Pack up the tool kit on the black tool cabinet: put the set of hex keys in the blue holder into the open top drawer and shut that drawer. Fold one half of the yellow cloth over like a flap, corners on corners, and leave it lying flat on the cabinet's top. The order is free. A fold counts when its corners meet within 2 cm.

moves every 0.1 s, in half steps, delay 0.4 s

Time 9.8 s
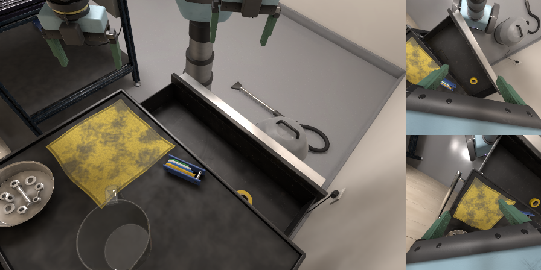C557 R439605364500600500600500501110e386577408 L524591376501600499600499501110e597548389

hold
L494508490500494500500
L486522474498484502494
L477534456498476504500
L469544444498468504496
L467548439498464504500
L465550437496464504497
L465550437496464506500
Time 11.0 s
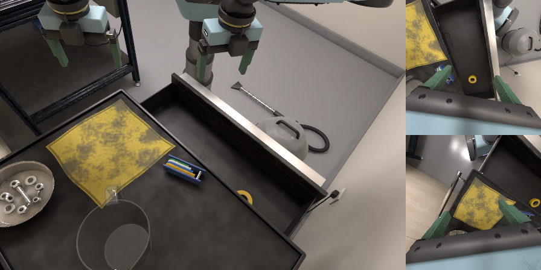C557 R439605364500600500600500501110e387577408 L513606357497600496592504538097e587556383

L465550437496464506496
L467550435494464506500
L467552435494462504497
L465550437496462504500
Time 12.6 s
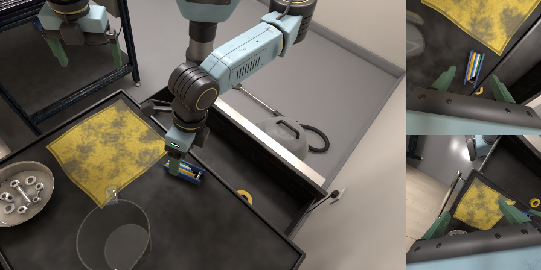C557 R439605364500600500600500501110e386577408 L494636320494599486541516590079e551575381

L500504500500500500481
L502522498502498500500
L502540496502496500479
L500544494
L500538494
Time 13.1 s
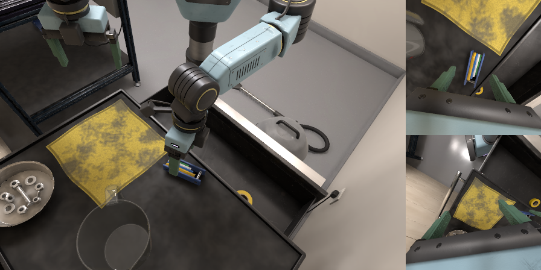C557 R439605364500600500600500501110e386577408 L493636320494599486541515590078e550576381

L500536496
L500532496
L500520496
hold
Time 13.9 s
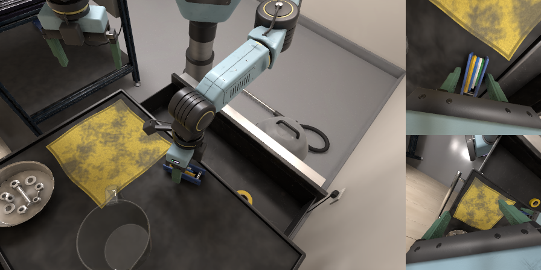C557 R439605363500600500600500501110e387577408 L494649319494599487539515591057e545584383

L500500500500500500460
L500500500500500500461
hold
hold
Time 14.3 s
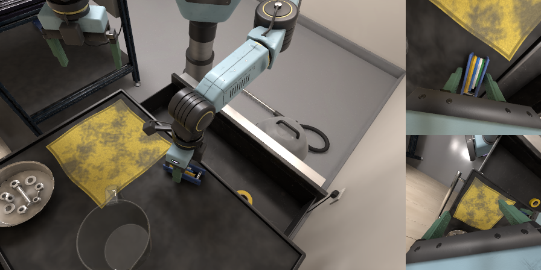C557 R439605364500600500600500501110e386577408 L493649319494599487539515591039e545584383

L492474502
L490446508502502500500
L514440522504508498500
L547450539506516496500
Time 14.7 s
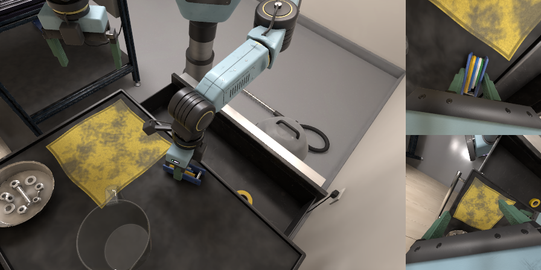C557 R439605364500600500600500501110e386577408 L494649319494599487539514591038e545583383

L573470551508524494500
L585490557510528494500
L591500561510528494500e612480500
L589506559510528494500
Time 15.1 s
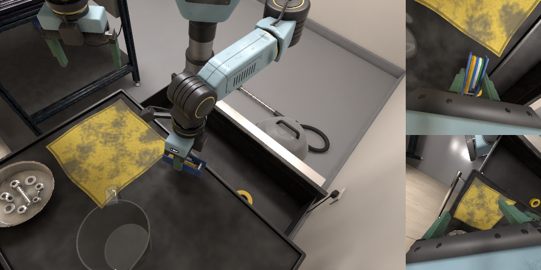C557 R439605363500600500600500501110e386577408 L499637325495599490547511587036e555576380

L575524555510524494500
L553542549508518496500
L523552534506510498500
L498548518502504498500
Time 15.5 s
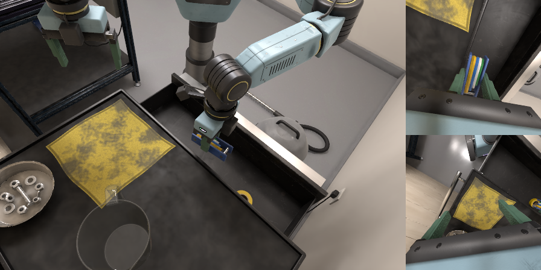C557 R439605363500600500600500501110e386577408 L516637336498600496563504577036e579572379

L492528508
hold
hold
L502526500
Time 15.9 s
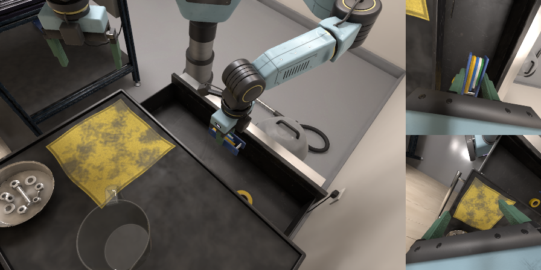C557 R439605363500600500600500501110e386577408 L522647343500600500570500572036e586576380

L500556500
L500580500
L502592498
L502598500
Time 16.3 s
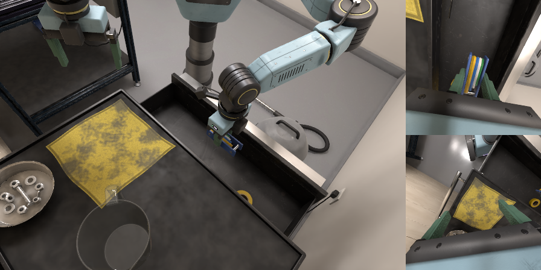C557 R439605364500600500600500501110e387577408 L522650343500600500570500572036e585578380

L500590500
L500574500
L500554500
L500528500
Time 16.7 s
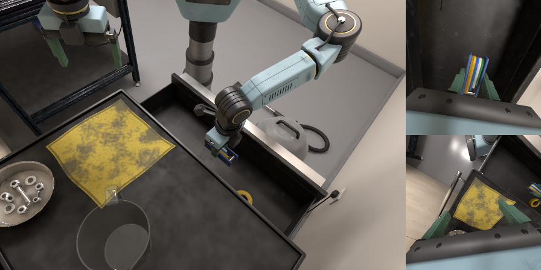C557 R439605363500600500600500501110e386577408 L522672343500600501570499572036e582589381

hold
L500498500
hold
hold
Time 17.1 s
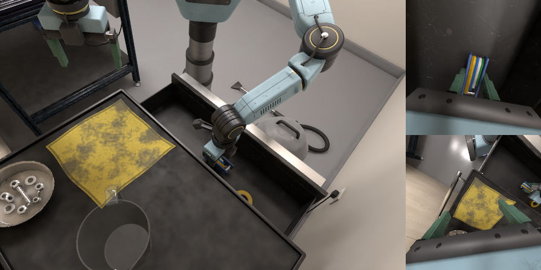C557 R439605363500600500600500501110e387577408 L522682343500600500570500572036e579597382

L500502500
L500508500
L500512500
L500512500
L500498500
hold
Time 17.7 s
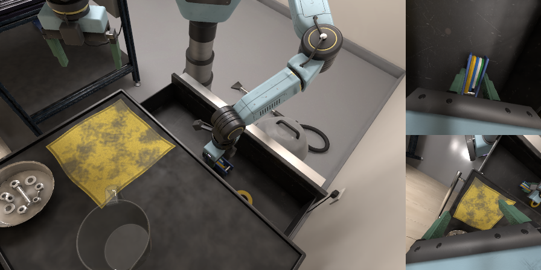C557 R439605363500600500600500501110e387577408 L522683343500600500570500572036e579597382

hold
hold
hold
hold
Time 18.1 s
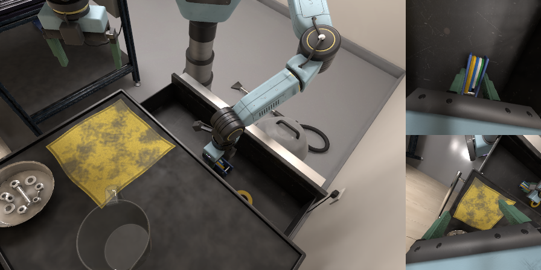C557 R439605363500600500600500501110e387577408 L522684343500600500570500572036e579597382

L500500500500500500522
hold
L500500502500500502500
hold
L500502500
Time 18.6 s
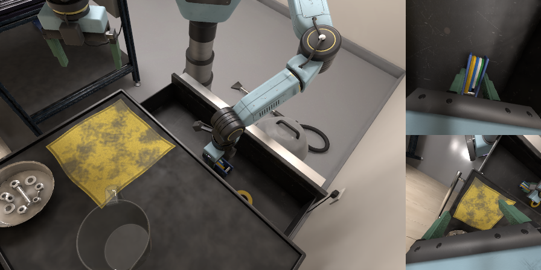C557 R439605363500600500600500501110e387577408 L522684343500600500570500572044e579597382

hold
hold
L496474502
L494446506500500500495
L500428504498502500500
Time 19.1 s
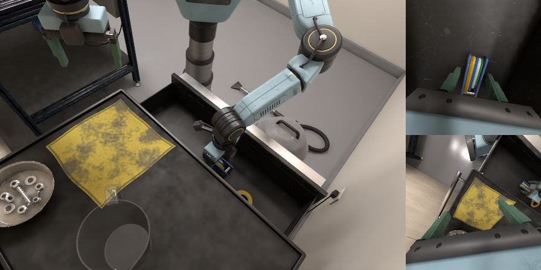C557 R439605364500600500600500501110e387577408 L522684343499600500570500572058e579598382

L506424500496504500486
L514410496494506500500
L522402498492506500487
L542408507488508502500
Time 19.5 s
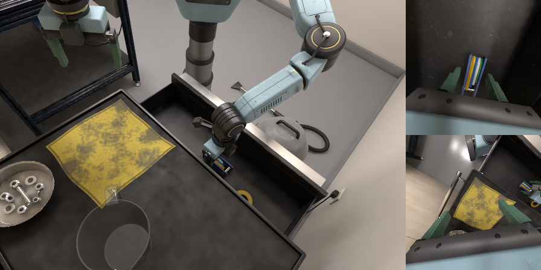C557 R439605363500600500600500501110e387577408 L521676344499600500570501571053e582592381

L560426523488510502491
L579458539488508500500
L587488551490508500493
L591504555490508502500
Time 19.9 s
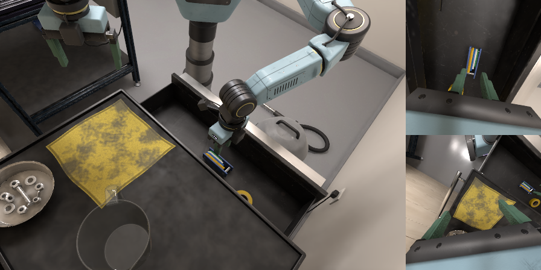C557 R439605363500600500600500501110e387577408 L525656344499600494573505568026e593580382

L591506555490508502490e595496567
L591510557490508500500e589498573
L583518553490508500500e579504575
L557548535
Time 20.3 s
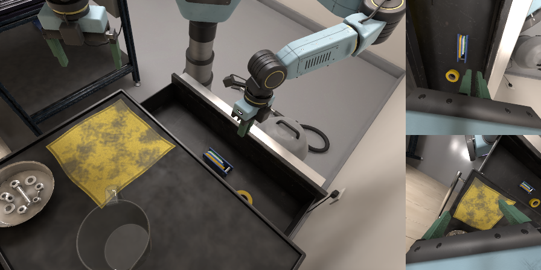C557 R439605363500600500600500501110e386577408 L545649354496599483578513561010e614575392

L526578514498502500500
L504572496
L492550490
L484524484
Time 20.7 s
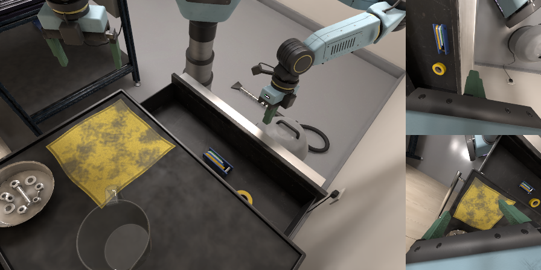C557 R439605364500600500600500501110e386577408 L562654364494597477581518556000e630577407

L480508480
L478502476
L478500476
L476500472
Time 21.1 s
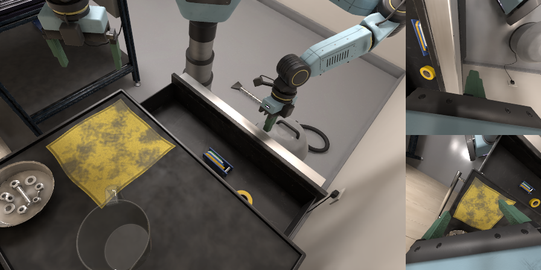C557 R439605364500600500600500501110e387577408 L562666363494597477581518556000e628583404

L470500468
L459500457
L451500447
L445498441e439500457
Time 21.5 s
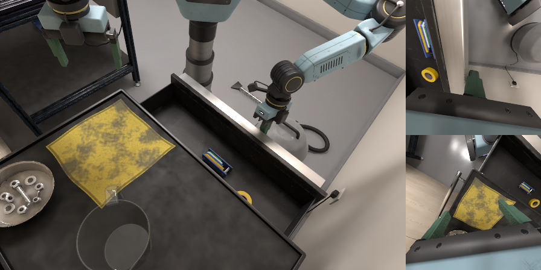C557 R439605364500600500600500501110e386577408 L558666358495597477581518556000e623584399

L445498439
L443498439
L445498439
L447498441
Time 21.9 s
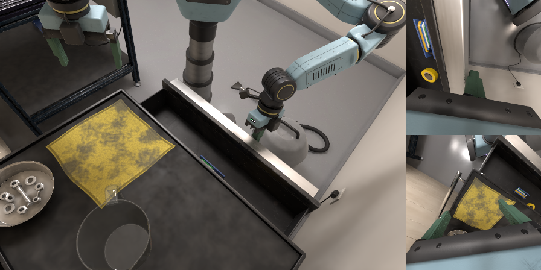C557 R439605364500600500600500501110e386577408 L549666350495597477581517556000e613584392

L447498441
L453498445
L461498455
L478498474
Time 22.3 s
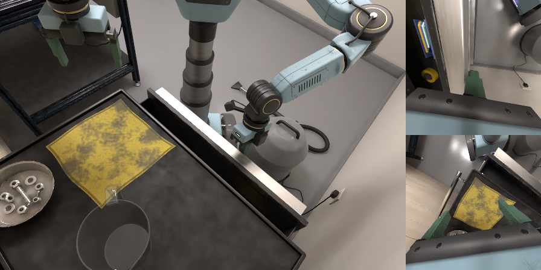C557 R439605364500600500600500501110e387577408 L537666337495597477581517556000e599586385

hold
hold
hold
hold
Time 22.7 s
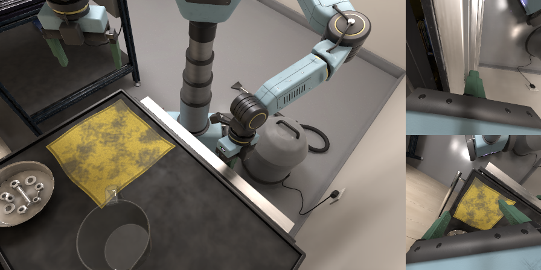C557 R439605363500600500600500501110e387577408 L527666328495597477581518556000e588588382

L498502496
L494502492
L492500490
L492502488
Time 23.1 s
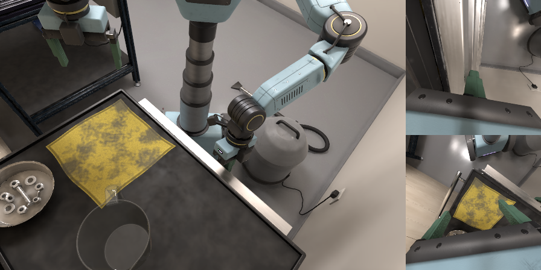C557 R439605364500600500600500501110e387577408 L527666327494597477581518556000e588588382

L492502490
L492500492
L492498492
L492500490
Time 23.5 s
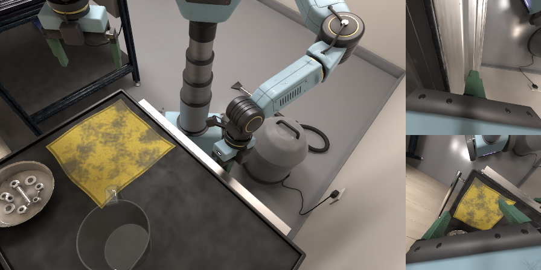C557 R439605363500600500600500501110e387577408 L525666325494597477581518556000e586588381

L490500488498500502500
L500500498500500500500
L500500498498500502500
hold
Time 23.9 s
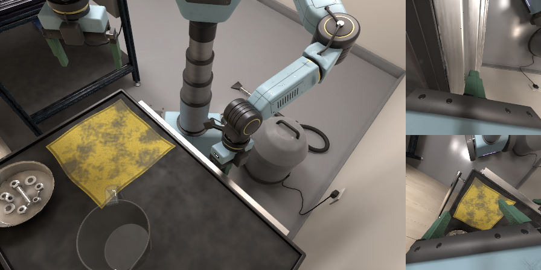C557 R439605364500600500600500501110e387577408 L524666324495597477581517556000e583589381

hold
L498500500
hold
R500504500498498500491 L500494502
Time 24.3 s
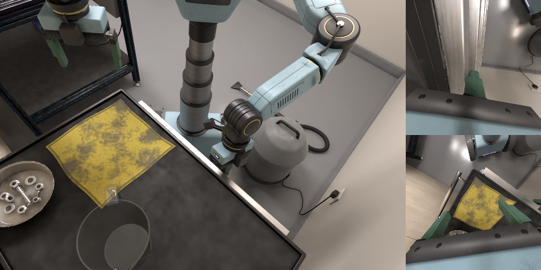C557 R439605364500600500600500501110e387577408 L524666324494597477581518556000e584589381

R502516504496490498500 L506474514500500498500
R504532510492480496479e478498526 L508452524498498496510
R506544514488472494500e471500538 L498442522498496494509
R506550514484468492484 L486440518500494492513
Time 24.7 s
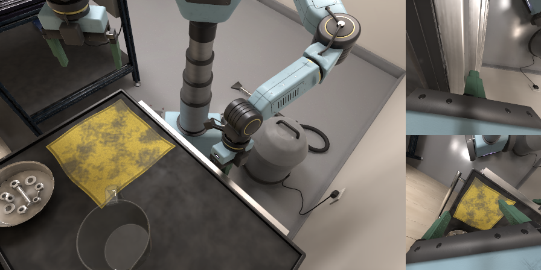C557 R439605363500600500600500501107e386577408 L524666324494597477581518556000e584588381

R506554514484466492500 L478440516500492490500
R506552514484466492484 L474442514500492490506
R508552516484466492500 L468448514500494490500
R508552516484468492484 L462456513498494490500
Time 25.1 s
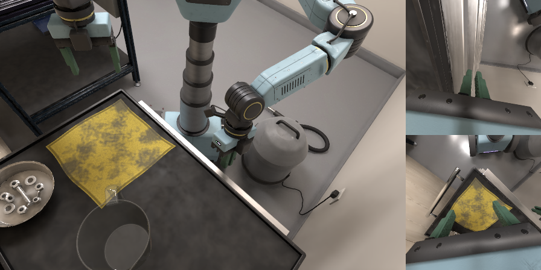C557 R441614366505600491598497521072e382579415 L524654329499597475580516558015e587581381

R508552516486468492500 L452472509498492490500
R508552516486466492485 L446486507500492490500
R508550514484468494500 L446494503500494490500
R506546514486470494492 L446496503498494490500
